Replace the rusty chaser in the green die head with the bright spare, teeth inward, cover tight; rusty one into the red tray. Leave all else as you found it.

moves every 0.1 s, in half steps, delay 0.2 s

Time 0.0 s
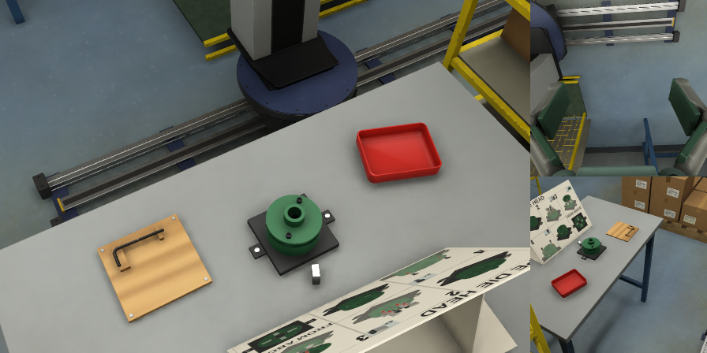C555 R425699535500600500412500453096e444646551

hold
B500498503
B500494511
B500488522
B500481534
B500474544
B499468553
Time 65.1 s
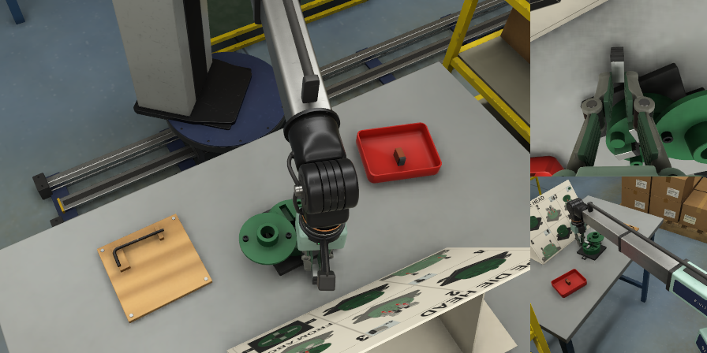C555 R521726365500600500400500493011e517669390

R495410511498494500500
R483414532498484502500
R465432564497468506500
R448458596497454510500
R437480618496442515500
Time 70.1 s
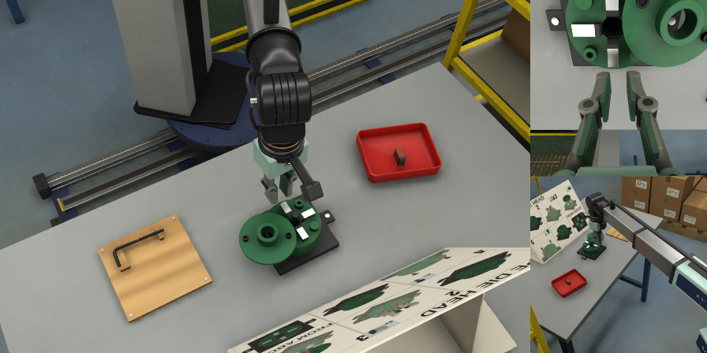C555 R505710389500600500416500445016e502655414

R442508428500446500500
R461512454500464500500
R479510476
hold
hold
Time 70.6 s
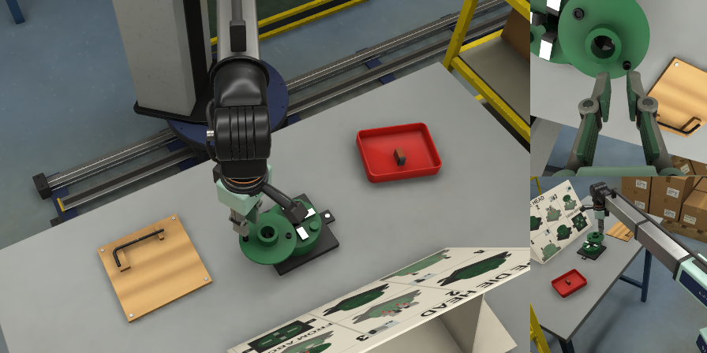C555 R492709373500600500445500416016e490654398

hold
hold
R500514500
R500526500
R500532500500498500500
R500528500
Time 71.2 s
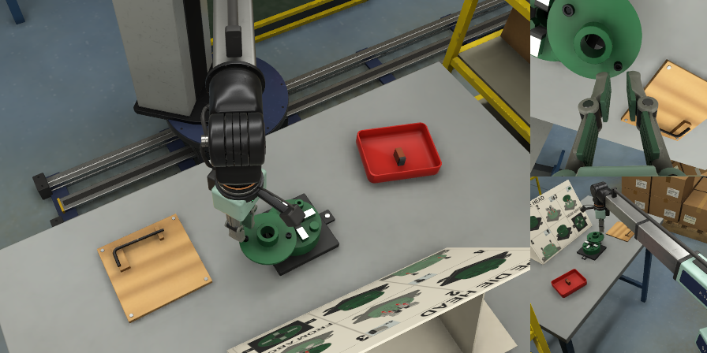C555 R490710372500600500448500414016e489655397

R500520500
R500514500
R500510500
hold
hold
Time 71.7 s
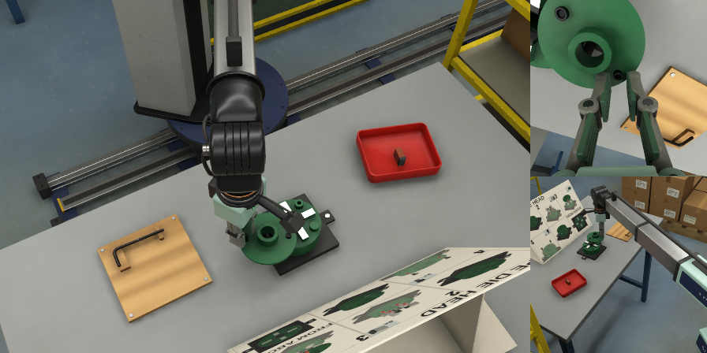C555 R490715372500600500449500414016e489659397

hold
hold
R500500500500500500484
hold
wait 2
R500500500
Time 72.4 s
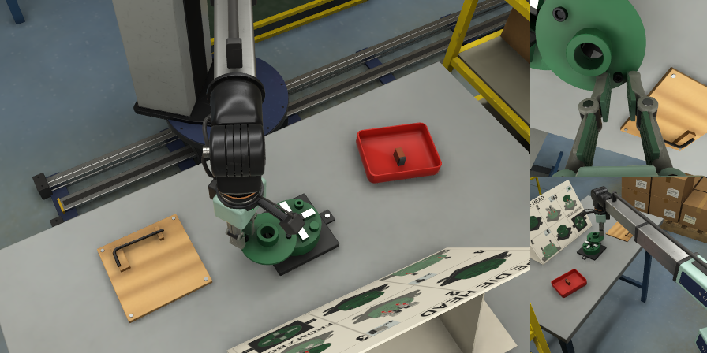C555 R490716372500600500449500414013e489660397

hold
R500496500
R500492500
R500488500
R500488500
R501490506
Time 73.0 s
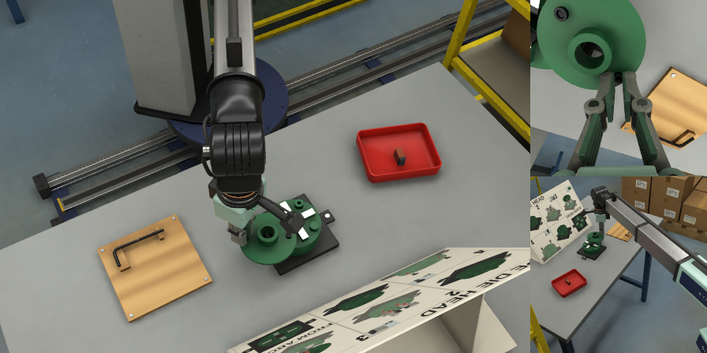C555 R490715372500600500449500414008e489659397

R502494516
R503496530500498500500
R504498540
R509500547500496500500
R516500553500496500500
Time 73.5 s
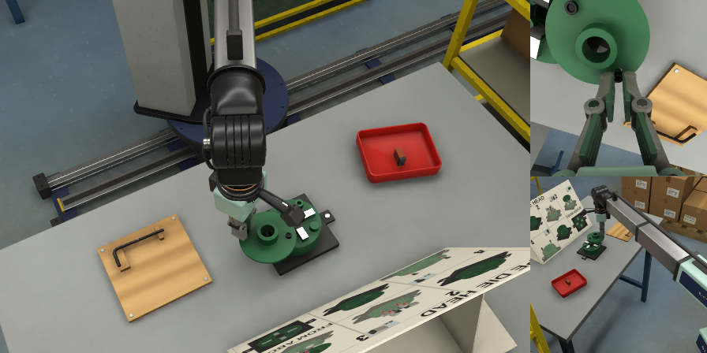C555 R491714375500600500449500414008e489658399

R526500553500494500500
R534500553
R542500548500494500500
R547500543500494500500
R552500534
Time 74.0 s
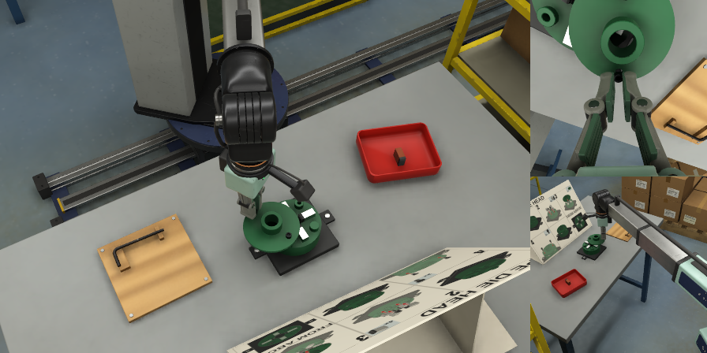C555 R495714385500600500452500412008e492658409

R555500526502494500500
R556500518
R556500512502496498500
R551500504500496498500
R546500501
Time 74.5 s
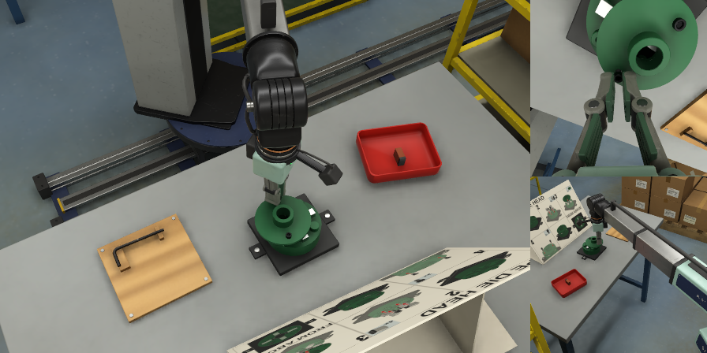C555 R505713391500600500455500411008e502658415

R536502498
R522504498500504500500
R514506498500506500500
R512506497
R508506497
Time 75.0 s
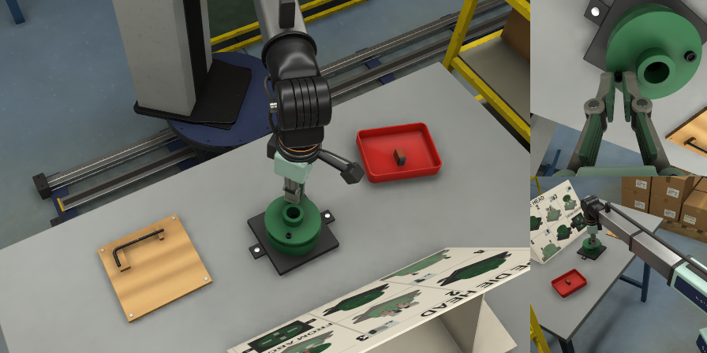C555 R512714391500600500456500410008e509658416

R504506500
R502506500
hold
hold
R500502500500506498500
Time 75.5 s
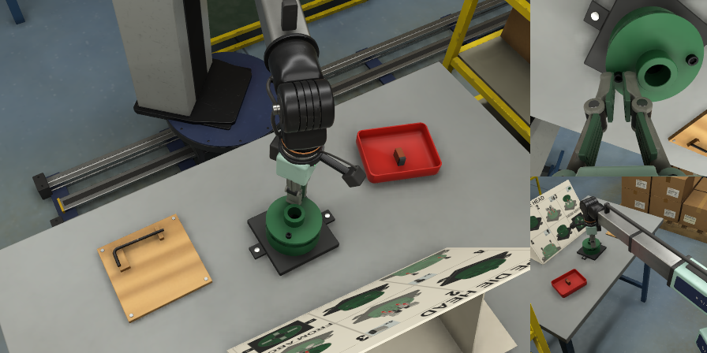C555 R513715391500600500454500411008e510659415

R500502500500520498500
R502502502500562500500
R504502504500606500500
R506502503500640500500
R506502503500654500500
R508502501500660500500
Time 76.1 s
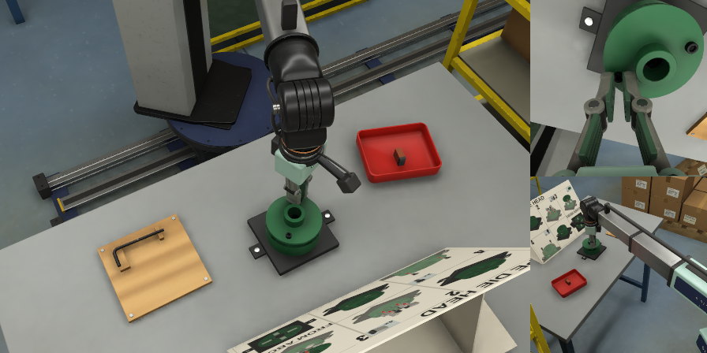C555 R514715391500600500432500426008e510659416

R508502501500662500500
R508502499500664500500
R508502497500664500500
R506502495500662498500
R505502493500662498500
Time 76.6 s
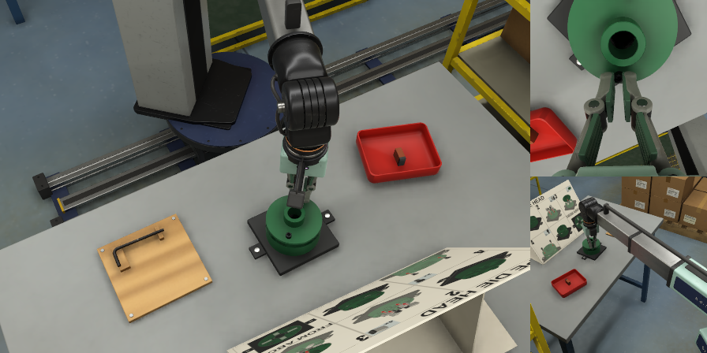C555 R515715392500600500403500525008e511659416

R503502494500662498500
R501502492500656500500
R501502494500614500500
R500502496500566500500
hold
